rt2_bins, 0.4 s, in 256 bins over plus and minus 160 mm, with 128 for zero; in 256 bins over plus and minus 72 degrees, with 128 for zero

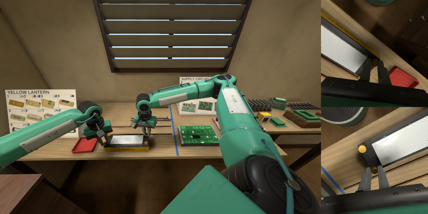R 511 -251 70, 0 0 -100, 79 61 0, 17. L 593 -41 70, 0 0 -100, 14 99 0, 17. Base. Camera 125 -55 545, 66 -50 -56, -61 -80 0

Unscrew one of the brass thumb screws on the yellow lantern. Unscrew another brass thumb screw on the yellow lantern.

0 128 128 128 128 128 219 225 127 128 128 128 129 219 226 128 128 128
